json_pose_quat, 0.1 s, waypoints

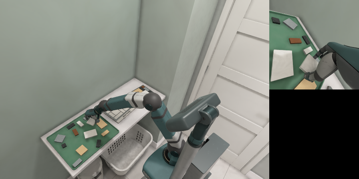R 617 264 71, 4 -5 -100, 88 48 1, 34, tips 15 13 124, 15 81 126, 7 44 67. Base. Camera -173 604 1109, 55 -52 -65, -64 -76 7
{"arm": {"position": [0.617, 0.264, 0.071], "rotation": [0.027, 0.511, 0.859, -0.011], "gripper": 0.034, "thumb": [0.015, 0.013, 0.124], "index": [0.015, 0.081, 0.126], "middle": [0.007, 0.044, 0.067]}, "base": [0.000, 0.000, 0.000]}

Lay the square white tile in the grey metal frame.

{"arm": {"position": [0.642, 0.190, 0.071], "rotation": [0.030, 0.563, 0.826, -0.012], "gripper": 0.020, "thumb": [0.015, 0.019, 0.124], "index": [0.016, 0.076, 0.125]}}
